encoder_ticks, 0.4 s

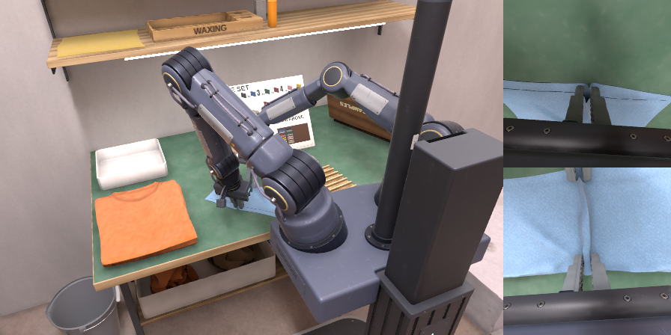R joints -20 84 14 56 -16 58 -100, 488 147 836, -26 23 -94, 67 74 0, 11. L joints 20 44 -1 124 -7 -4 -59, 397 229 836, 26 -23 -94, 68 73 0, 9. Torso joints 592. Base. Camera -533 509 1614, 79 -28 -55, -36 -93 -4
1818,3001,2211,2680,1862,2713,906,11,2278,2551,2036,3460,1966,1998,1374,9,592,0,0,2048

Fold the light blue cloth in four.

1815,3007,2210,2672,1860,2711,906,6,2277,2554,2033,3454,1964,1998,1373,0,591,0,0,2048
